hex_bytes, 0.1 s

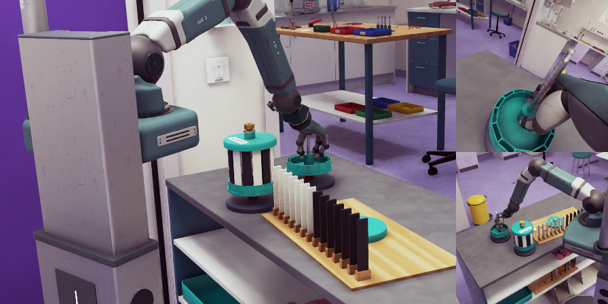R 205 539 1968, -13 95 29, 90 0 44, 24, tips 15 26 124, 21 64 125, 4 65 125. Base. Camera 628, -2 25 97, 100 6 0

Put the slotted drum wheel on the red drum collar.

7F48007CF800800800B178007DF80080181F8007FF81E7FF800800800
